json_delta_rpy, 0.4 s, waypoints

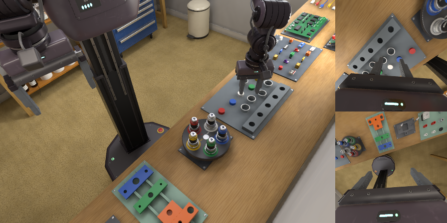R 394 -205 1258, 0 0 -100, 0 -100 0, 110. L 443 341 964, 0 0 -100, -58 -81 0, 45. Base. Camera 813 -184 1581, -58 29 -76, 55 83 -10

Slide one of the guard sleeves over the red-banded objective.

{"right": {"position": {"x": 0.4, "y": 0.2, "z": -0.2}, "rotation": {"roll": 0.0, "pitch": 0.1, "yaw": 0.0}}, "left": {"position": {"x": 1.5, "y": -0.3, "z": -57.6}, "rotation": {"roll": 0.2, "pitch": 0.1, "yaw": 31.1}}}
